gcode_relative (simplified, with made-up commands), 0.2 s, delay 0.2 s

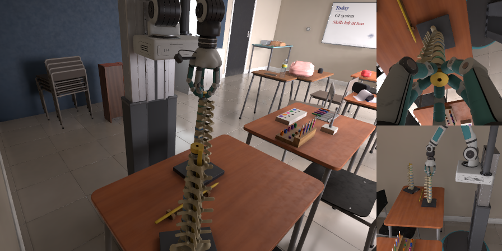R 419 -51 338, 0 0 -100, -44 90 0, 22, tips 0 -18 145, 18 -7 146, 12 15 146, -12 16 146, -19 -6 146. Base. Camera 985 -530 574, -72 54 -44, 58 81 5

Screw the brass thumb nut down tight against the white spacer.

G91 G1 X0.0 Y0.0 Z0.0 A0.0 B0.0 C-22.6 S7.4
